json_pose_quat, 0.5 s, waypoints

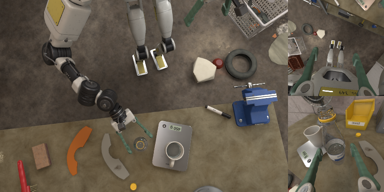R 697 -293 91, 82 29 -50, 34 -94 0, 100. L 350 61 401, 0 0 -100, 0 -100 0, 124. Camera 676 -266 1045, -18 6 -98, 30 96 0
{"right": {"position": [0.697, -0.293, 0.091], "rotation": [0.084, -0.853, -0.149, -0.493], "gripper": 0.100}, "left": {"position": [0.350, 0.061, 0.401], "rotation": [0.000, 1.000, 0.000, -0.001], "gripper": 0.124}}

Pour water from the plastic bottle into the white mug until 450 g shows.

{"right": {"position": [0.639, -0.314, 0.127], "rotation": [0.084, -0.853, -0.150, -0.492]}}
